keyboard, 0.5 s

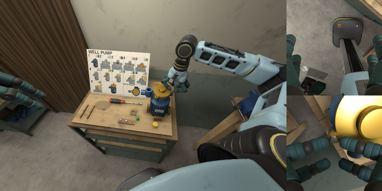R 157 386 377, 0 100 0, -83 0 56, 12, tips 19 -14 109, 19 14 109, -19 14 109, -19 -13 109. L -306 186 124, 0 100 0, 91 0 41, 112, tips 19 66 131, 19 -66 131, -19 -66 131, -19 66 131. Base. Head -24 49. Camera 1392, 0 75 66, 100 0 0

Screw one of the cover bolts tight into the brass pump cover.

R> a6 w2 q17
